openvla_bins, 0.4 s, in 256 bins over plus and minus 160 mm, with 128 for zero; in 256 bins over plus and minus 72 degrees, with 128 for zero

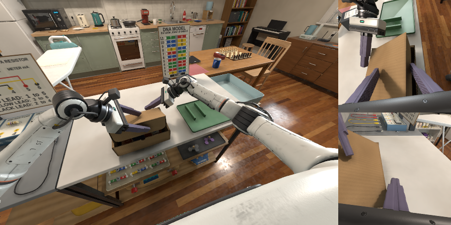R -125 -26 649, -81 44 40, -4 -71 70, 0. L -120 39 501, 50 23 84, 51 70 -49, 84. Base. Head -17 46. Camera 519, 0 -70 -72

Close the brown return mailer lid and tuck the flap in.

128 128 128 128 128 128 0 136 151 122 134 126 131 166 128 128 128 128 128
